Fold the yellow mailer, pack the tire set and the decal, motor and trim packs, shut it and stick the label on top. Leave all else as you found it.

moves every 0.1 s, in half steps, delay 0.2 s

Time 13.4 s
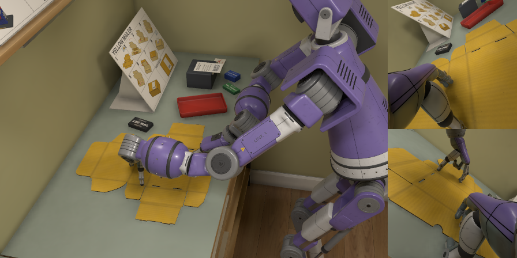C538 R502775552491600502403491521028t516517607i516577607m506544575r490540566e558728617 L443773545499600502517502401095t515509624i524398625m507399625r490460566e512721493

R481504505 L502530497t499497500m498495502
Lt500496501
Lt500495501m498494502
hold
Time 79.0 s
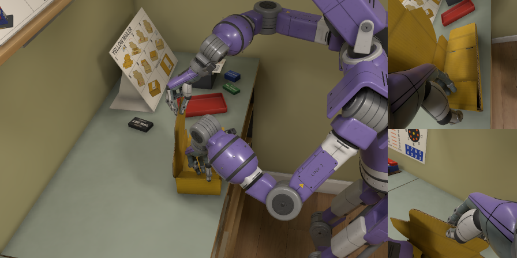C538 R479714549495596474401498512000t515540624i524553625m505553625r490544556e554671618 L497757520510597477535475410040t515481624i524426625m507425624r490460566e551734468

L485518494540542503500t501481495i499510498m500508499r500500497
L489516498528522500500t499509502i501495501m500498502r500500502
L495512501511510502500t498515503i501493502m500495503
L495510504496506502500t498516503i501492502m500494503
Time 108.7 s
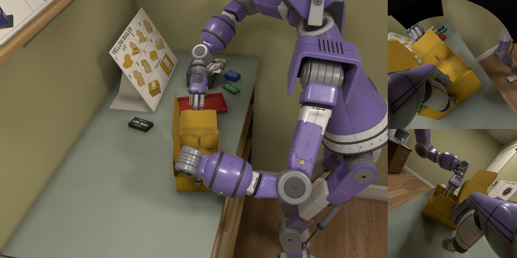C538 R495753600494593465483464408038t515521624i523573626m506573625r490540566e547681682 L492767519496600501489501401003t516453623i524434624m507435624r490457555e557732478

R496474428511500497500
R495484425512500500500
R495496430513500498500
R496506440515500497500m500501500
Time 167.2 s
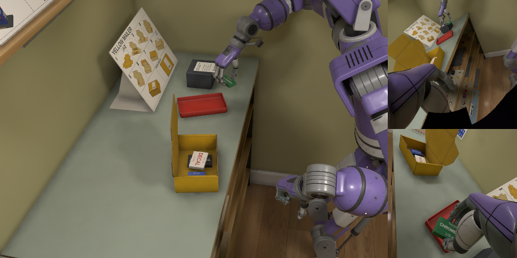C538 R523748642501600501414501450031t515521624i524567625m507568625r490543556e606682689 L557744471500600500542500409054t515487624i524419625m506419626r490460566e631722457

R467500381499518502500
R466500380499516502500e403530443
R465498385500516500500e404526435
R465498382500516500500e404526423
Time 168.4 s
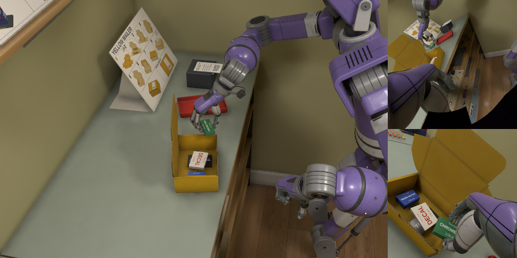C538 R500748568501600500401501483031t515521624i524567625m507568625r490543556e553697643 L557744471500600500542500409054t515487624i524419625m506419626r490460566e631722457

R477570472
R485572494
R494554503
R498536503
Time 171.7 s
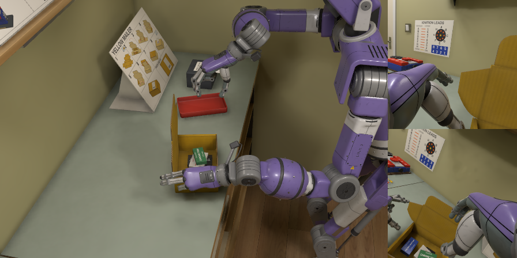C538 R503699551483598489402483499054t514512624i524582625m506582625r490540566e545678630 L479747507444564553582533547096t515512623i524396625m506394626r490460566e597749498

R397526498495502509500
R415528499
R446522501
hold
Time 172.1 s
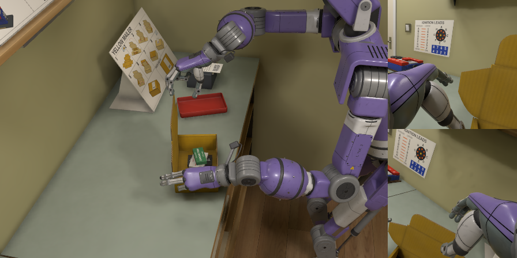C538 R484698551477596485403477502054t514512624i524582625m506582625r490540566e544678626 L479747507444564552582533547096t515512623i524396625m506394626r490460566e597749498

R497502501
hold
hold
hold
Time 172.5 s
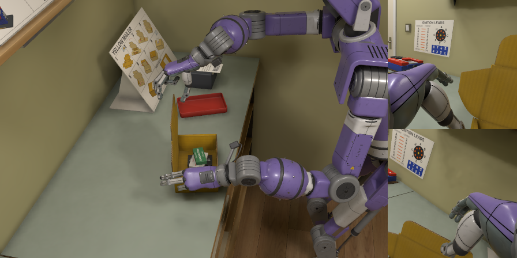C538 R475702551476596484403476503054t514512624i524582625m506582625r490540566e544680624 L479747507444564552582533547096t515512623i524396625m506394626r490460566e597749498

hold
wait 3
R496518500499500481500t501505500i500495500m500496500 L501502519e502500504
R491536499500500465500 L500506535e506502506
R494540499498500471500t500505500i500495500m500496500 L501512531e507502508
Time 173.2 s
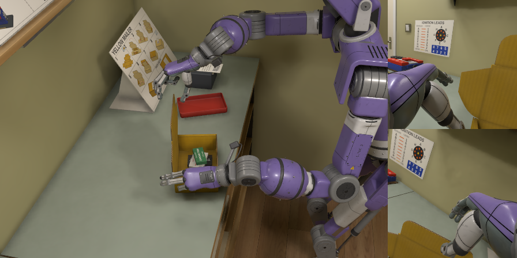C538 R474702551475596484403476503054t514512624i524582625m506582625r490540566e544680624 L479747507444564552582533547096t515512623i524396625m506394626r490460566e597749498

R498540499t500504500i500495500m500496500 L500516516e505504507
R500538500t500503500m500496500 L500516507e505502503
R500538500t500503500i500496500m500496500 L499520502e505502499
R500520500500500500500t500503500i500496500m500496500 L499518497
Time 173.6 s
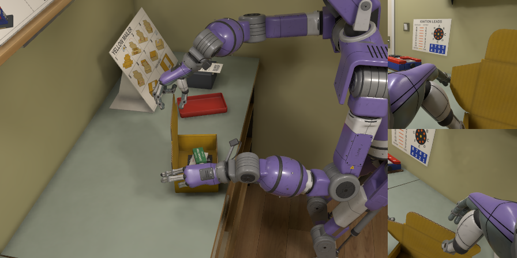C538 R474711551493598483400493503042t515518624i524575625m506576625r490540566e543681620 L479750513444564552582533547096t515512623i524396625m506394626r490460566e598750500

Rt500504500m500496500 L499518497
Rt500504500i500496500m500496500 L500516500
Rt500504500i500497500m500496500 Lt494499500
Rt500504500i500496500m500496500
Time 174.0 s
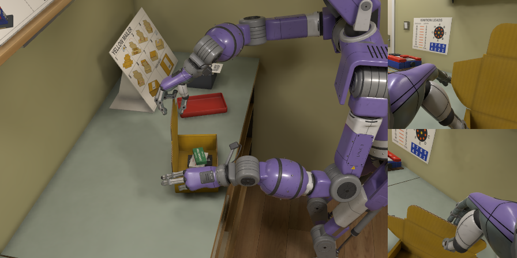C538 R474714551493598483400493503033t515522624i524570625m506571625r490540566e544684620 L479752512444564553582533547096t520513623i524396625m506394626r490460566e598750499

Rt500504500i500496500m500496500 Lt491500499
R497500501t500504500m500496500 Lt490500499
Rt500504500i500496500m500496500 Lt489500499
Rt500504500i500496500m500496500 L499512502t489500499
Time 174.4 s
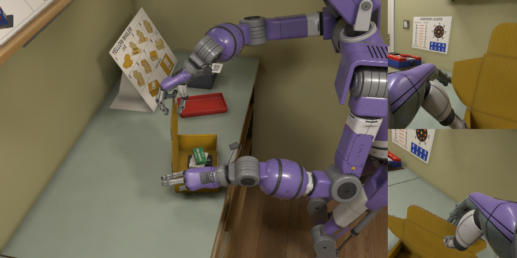C538 R474714551493598483400493503023t515527624i524565625m506566625r490540566e544684620 L479752512444564553582532547096t520512623i524396625m506394626r490460566e598750499

Rt500504500i500496500m500496500 Lt488500499
Rt500504500i500496500m500496500 Lt487500499
Rt500504500i500496500m500496500
Rt500504500i500496500m500496500 Lt486500498
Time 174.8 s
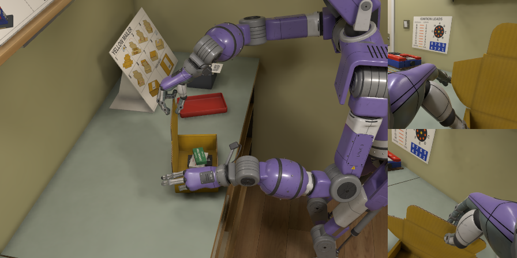C538 R474714551493598483400493503014t515532624i524561625m506561625r490540566e544684620 L479752512444564553582532547096t519512623i524396625m506394626r490460566e598750499

Rt499504500i500496500m500496500 Lt485500497
Rt499504500i500496500m500496500 Lt485501497
Rt500504500i500496500m500496500
Rt500505500i500495500m500496500 Lt488502498
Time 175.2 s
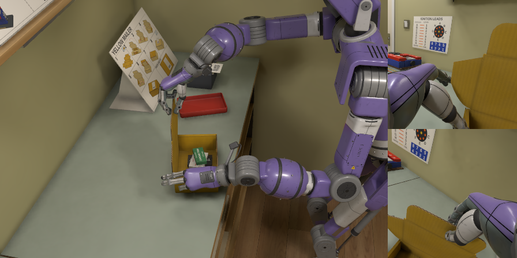C538 R474714551493598483400493503004t515536624i524556625m506556625r490540566e544684620 L479752512444564553582532548096t518511623i524396625m506394626r490460566e598750499

Rt501506498i499498499m500498499 L498514499496500502500t487502497
Rt502519492i497492496m499492495r500500498 Lt490503498
Rt504531484i496486493m499487492r500500497
Rt505533482i496484492m499485491r500500497 Lt491503498
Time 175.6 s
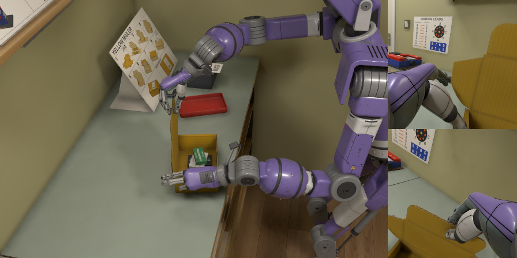C538 R474714551493598483400493503000t515539625i524553625m506553625r490540566e544684620 L479752512444563553582532548096t518512623i524396625m506394626r490460566e598750500

Ri496483492m498484491r500500497 Lt492503498
R502500501500500512500r500500497 L502512501t492503498
R506500501502500532500r500500497 Lt493503498
R512500500502500548500t504533483i494485493r500500497e509522540
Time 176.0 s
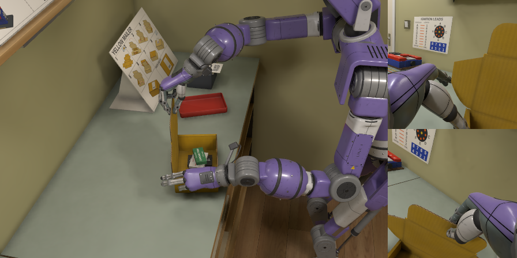C538 R474715551492598483400493503000t515541624i524553625m504553625r490540562e544684620 L479752512444563553582532548096t520512623i524396625m506394626r490460566e598750499

R513500498500500551500e511526537
R514500499499500553500t502534482r500501497e512532530 Lt492504498
R513502501500500551500i491484492e512538523
R515504502501498554500e515542518
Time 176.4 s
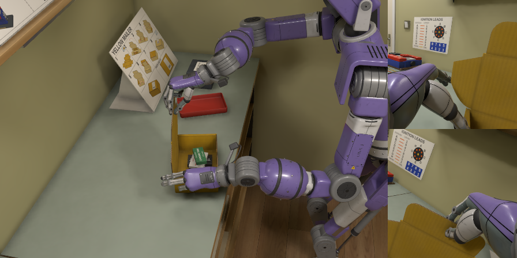C538 R475714551460591485408460503000t517540624i528552625m504552625r490541559e546688627 L479752512444563553582532548096t520512623i524396625m506394626r490460566e598750499

R521506500501498554500i492483491r500501499e515546514 Lt492504498
R526510499502500552500e517546507 Lt492505498
R531520499502500552500e518552501 Lt493504498
R530524501500500548500e520548498
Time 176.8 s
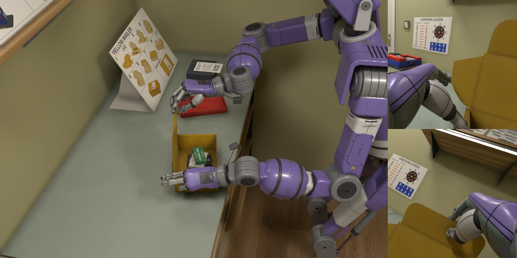C538 R478715551430570485429430502000t516541624i524554625m504552625r490542556e548697631 L479753512444563553582532548096t522513623i524396625m506394626r490460566e598750499

R527534502500500544500t503532483i496480491m501484490r500501499e518546492 Lt490504498
R521544500501500538500 Lt490504498
R513554501501500533500t502529484i496479490m500482489
R504560500502500529500 Lt490504498
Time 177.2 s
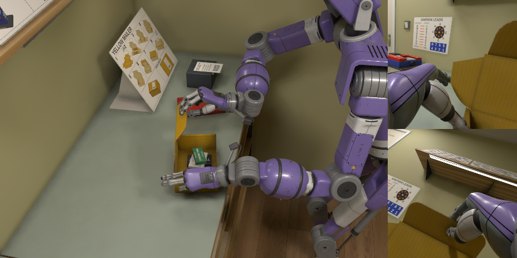C538 R484718551413546485453412501000t515542623i523555625m504553625r490543556e552706631 L479753512444563553581533548096t521513623i524396625m506394626r490460566e598750500

R496564500501502522500
R493552500503502515500
R494534499501500505500t502531484i497482491m497482490 Lt489504497
hold
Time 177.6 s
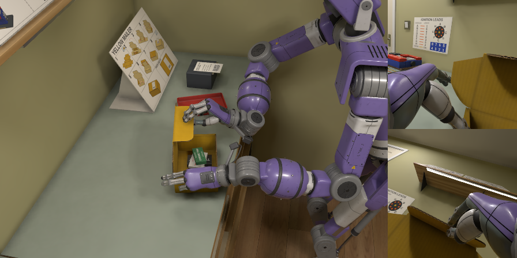C538 R486725551404525485475403501000t515541623i522553625m507554625r490543555e556714627 L479752512444563553582532548096t521513623i524396625m506394626r490460566e598750500

Rt505532482i497482492
hold
R494518499t503526487i498485494m497484492
R495504501503502483500t502510496i501493497m498494497e494486510
R497486501502502473500t500499500i501500500m499500500
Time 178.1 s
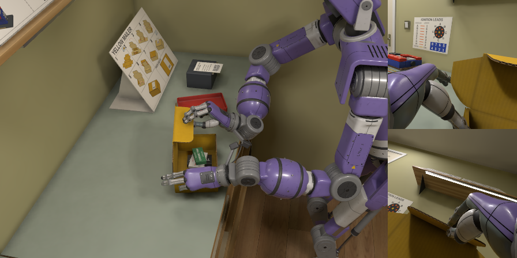C538 R486727551403519485480402502000t515542623i521554625m508556625r490543555e556716625 L479752512444563553581532548096t520512623i524396625m506394626r490460566e598750500

R498470499502500469500t500499500i499501500m499501500 Lt489505497
R500462500501500470500t500499500i500502500m501502500
R501474498502500480500t500498500i500502500m501503500 Lt489504497
R500490500t500495500i500504500m500505500r500499501
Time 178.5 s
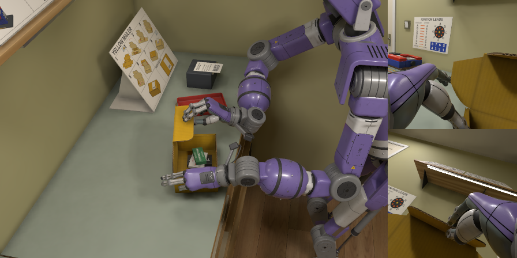C538 R486725551406530485470405502001t515540624i523555626m508556625r490543555e555713629 L479753512444563553581532548096t520513623i524396625m506394626r490460566e598750500

Rt500489500i500511499m499509500r500498505 Lt490503497
Rt500484501i500516499m499513500r500497506
Rt500481501i500519499m499516500r500498506 Lt490503498
Rt500481500i500517500m499517500r500499506 Lt490504498
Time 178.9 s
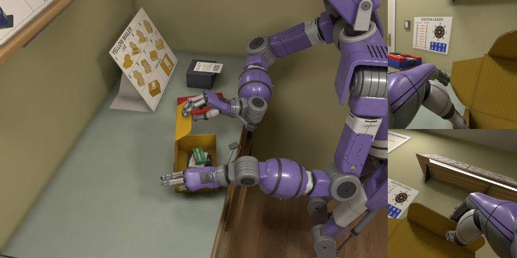C538 R486721551410540486459409501013t515535624i523562626m508563625r490542557e554710631 L479753512444563553581532548096t520512622i524396625m506394626r490460566e598750500

Rt500481500i500515501m499517500
R501500498t500482500i500515501m499517500
R514488499499500490500t500482500i500516500m500517500
R532472500499500478500t500483499i500513500m500517500e495482513
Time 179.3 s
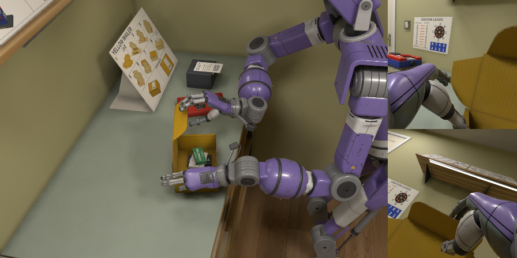C538 R486721551410540486459409501058t515511624i523584625m507584626r490540565e554710631 L479753512443563553581532548096t520512622i524396625m506394626r490460566e598750500

R541468510496500472500t500488498i500508499e496480523
R540474523489502471500i500506499e501486531
R528498547479504472500e517502547 Lt490503497
R514518566470504476500e531512562
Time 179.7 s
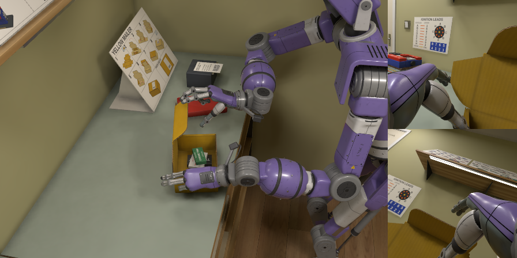C538 R492716551415551485448415503096t515490624i523602625m507605626r490540565e554708633 L479753512444563553581532548096t520512622i524396625m506394626r490460566e598750500

R505532579465506477500e543518574
R502534580465506477500e548514572
R504532581465506477500e553508572 L501508498t490503498
R505532579465506480500e554502571 Lt490503498
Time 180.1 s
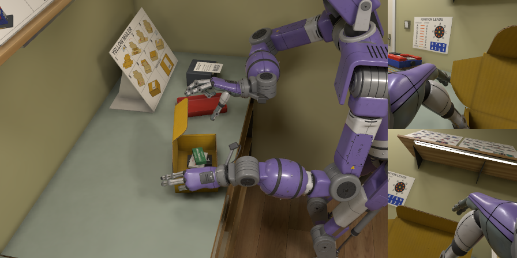C538 R497719563425562476434428520096t515488623i523606624m507606626r490540565e559709645 L479753513444563553581532548096t520512622i524396625m506394626r490460566e598750500

R503536578465508480500e554500566
R499536573468506479500e552496558
R489540563472506481500e546496548
R479544552476504486500e534498529 Lt489503498
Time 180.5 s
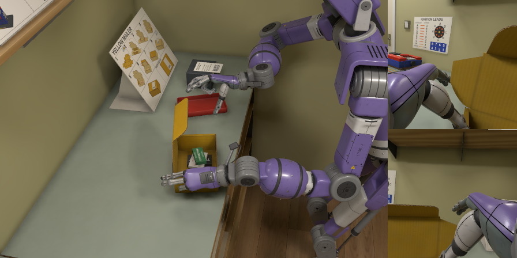C538 R498725578433565464426444537096t515487623i523606624m507606626r490540565e571710660 L479753513444563553581532548096t520512622i524396625m506394626r490460566e598750500

R470544531483504490500
R463542516490502494500
R462536501495502497500
R464532495
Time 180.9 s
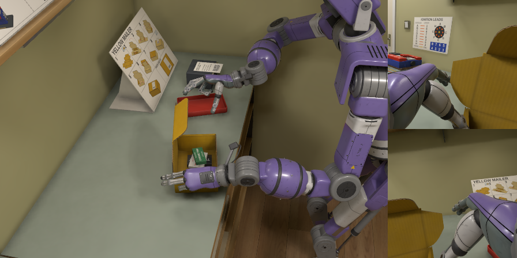C538 R495735590440564452422463550096t515487623i523606624m507606626r490540565e578710667 L479753513443563553581532548096t519512622i524396625m506394626r490460566e598750500

R463530492
R464530490500500500500
R467528485e480508475
R469526477
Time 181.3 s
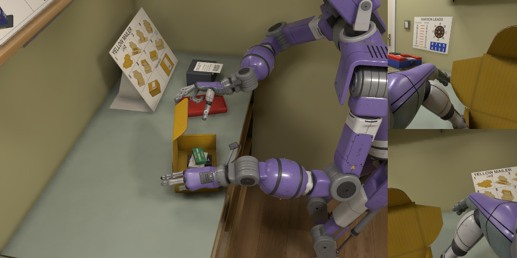C538 R487742590440564451422466552096t515487623i523606624m507606626r490540565e576713663 L479753513444563553581532548096t519512622i524396625m506394626r490460566e598750500

R479520469 Lt489502498
R492518465
R500518477
R501522491
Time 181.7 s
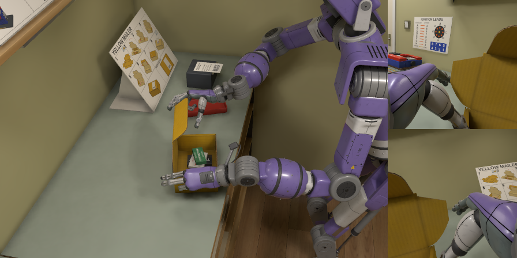C538 R481747586440563451421466552096t515487623i523606624m507606626r490540565e572716657 L479753513444563553581532548096t519513622i524396625m506394626r490460566e598750500

R500524500 Lt488502498
R499524502
R499520502
Rt495500500
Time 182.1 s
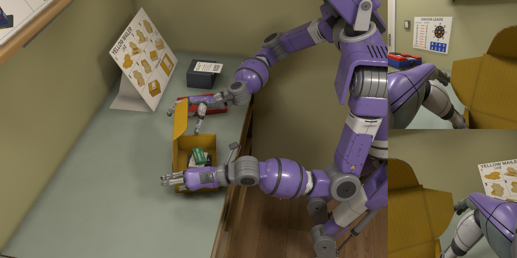C538 R480751583440563451422466552096t517487623i523606624m507606626r490540565e572719654 L479753513443563553581532548096t519512622i524396625m506394626r490460566e598750500

Rt492500500
R499512497t490500500
Rt488500499
Rt487499499 L503508499496504502500t494493501i500505500m500505499
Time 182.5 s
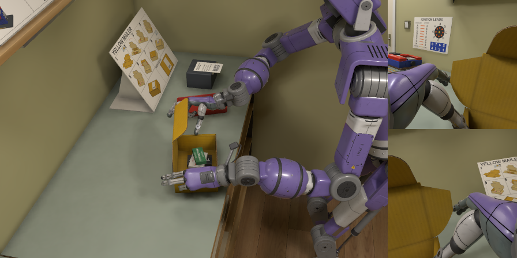C538 R481752583441563450421467552096t522488623i523606624m507606626r490540565e572719654 L479753513443563553581532548096t519512622i524396625m506394626r490460566e598750500

R499514497t486499498 L512508503496512507500t496487502i500511500m500510499
Rt485498498 L515508506496520511500t496486502i500510500m500512500
Rt484498498 L512506507496522511500i500496499m500511501
Rt484497498 L509508508497518510500i501490499m500506500
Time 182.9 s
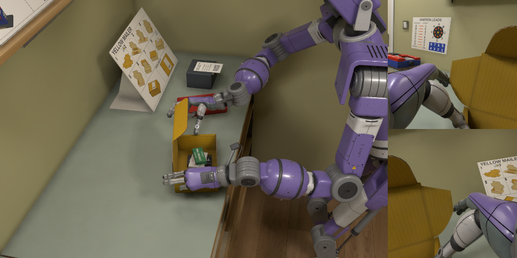C538 R481752583441563450421467552096t521489624i523606624m507606626r490540565e572719654 L480753513444563554582533547095t519509622i523400626m506397625r490460566e600750498

Rt484497497 L507508508496508507500t493502499i501496500m500500499
Rt483497497 L508506510493500505500t496497502i501515502m500504500r500500498
Rt483497497 L510506511491496504500t497483501i500522502m500511499r500500497
Rt482497497 L512506512490496501500t498471498i500525501m500517498r500500497
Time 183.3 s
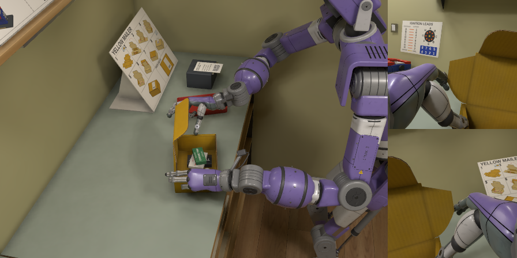C538 R480752583441563450421468552096t519489624i523606624m507606626r490540565e572719654 L483753514446560559584540536077t520494625i522395625m506409625r490460566e602747488

L509506512490496501500r500500497
Rt481497496 L507502508489496503500t498510498i502505498m500500501r500500502
Rt481497496 L507504508490496501500t497523499i502494498m500490502r500500503
Rt480497496 L503502506493498500500t498525500i502489499m500487502
